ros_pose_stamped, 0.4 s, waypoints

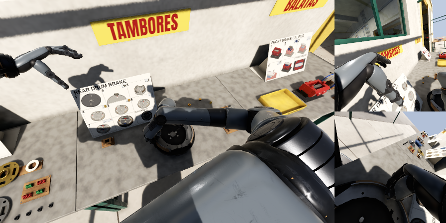R 426 -153 90, 2 -11 -99, 0 99 -11, 1, tips 17 37 124, 24 54 124, 6 54 124, -13 42 57. L 640 36 469, -12 -62 -78, -60 67 -44, 96, tips 17 13 122, 29 -106 123, 6 -107 125, -18 -107 121. Camera 114 -39 783, 51 -31 -81, -52 -85 0
right_pose: {position: {x: 0.4256, y: -0.1525, z: 0.0898}, orientation: {x: 0.001, y: 0.999, z: -0.054, w: 0.008}}
right_gripper: {position: 0.0008}
right_thumb: {thumb_x: 0.0168, thumb_y: 0.0369, thumb_z: 0.1235}
right_index: {index_x: 0.0242, index_y: 0.0544, index_z: 0.1241}
right_middle: {middle_x: 0.0056, middle_y: 0.0540, middle_z: 0.1243}
right_ring: {ring_x: -0.0135, ring_y: 0.0421, ring_z: 0.0570}
left_pose: {position: {x: 0.6397, y: 0.0356, z: 0.4686}, orientation: {x: 0.281, y: -0.900, z: 0.293, w: 0.161}}
left_gripper: {position: 0.0960}
left_thumb: {thumb_x: 0.0169, thumb_y: 0.0127, thumb_z: 0.1219}
left_index: {index_x: 0.0291, index_y: -0.1060, index_z: 0.1235}
left_middle: {middle_x: 0.0056, middle_y: -0.1069, middle_z: 0.1246}
left_ring: {ring_x: -0.0180, ring_y: -0.1070, ring_z: 0.1210}

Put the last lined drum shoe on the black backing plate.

right_pose: {position: {x: 0.4255, y: -0.1524, z: 0.0824}, orientation: {x: 0.003, y: 0.998, z: -0.057, w: 0.006}}
right_gripper: {position: 0.0000}
right_thumb: {thumb_x: 0.0207, thumb_y: 0.0635, thumb_z: 0.1117}
right_index: {index_x: 0.0232, index_y: 0.0415, index_z: 0.1185}
right_middle: {middle_x: 0.0056, middle_y: 0.0425, middle_z: 0.1176}
right_ring: {ring_x: -0.0133, ring_y: 0.0413, ring_z: 0.0575}
left_pose: {position: {x: 0.6392, y: 0.0359, z: 0.4689}, orientation: {x: 0.281, y: -0.900, z: 0.293, w: 0.161}}
left_thumb: {thumb_x: 0.0168, thumb_y: 0.0126, thumb_z: 0.1220}
left_index: {index_x: 0.0291, index_y: -0.1059, index_z: 0.1235}
